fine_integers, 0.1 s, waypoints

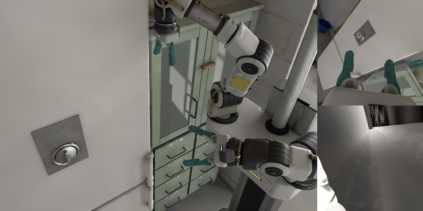R 309 -256 1576, 0 0 -100, 0 -100 0, 72. L 434 38 1499, 59 -79 -16, -61 -56 56, 72. Camera 764 368 2010, -44 -63 -64, -83 56 1
30902,-25632,157616,31390,-4,-9,7200,43428,3798,149944,18586,-3093,11479,7200

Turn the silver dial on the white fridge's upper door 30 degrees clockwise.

30850,-25633,157661,31408,-3,-23,7200,47333,343,147010,18119,-1393,10603,7200
